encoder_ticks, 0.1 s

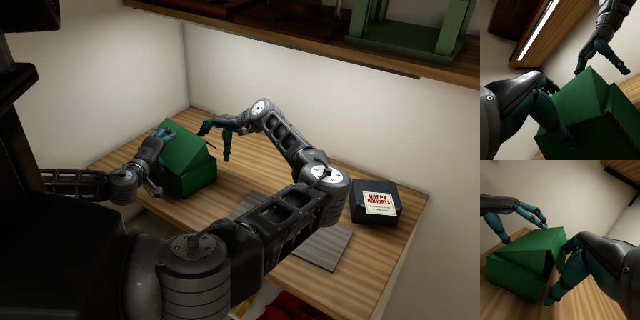R joints 76 44 -78 67 126 -48 -44, 684 -195 115, 3 37 -93, 62 72 31, 96, tips 15 -12 123, 21 108 123, 4 107 125, -13 107 121. L joints 69 21 -94 96 -23 -64 97, 641 -63 113, 76 -17 -63, -60 18 -78, 96, tips 14 14 122, 21 -104 125, 4 -106 125, -12 -107 122. Torso joints 426. Base. Camera -278 -326 778, 80 4 -60, 5 -100 0
2908,2552,1155,2808,3476,1502,1547,96,15,-12,123,21,108,123,4,107,125,-13,107,121,2831,2283,974,3138,1781,1324,3154,96,14,14,122,21,-104,125,4,-106,125,-12,-107,122,426,0,0,2048

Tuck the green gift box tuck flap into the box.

2906,2558,1151,2829,3469,1511,1558,96,15,-13,123,22,111,121,4,106,125,-13,106,122,2830,2281,974,3136,1777,1324,3157,96,17,10,123,21,-105,124,4,-106,125,-12,-106,121,426,0,0,2048
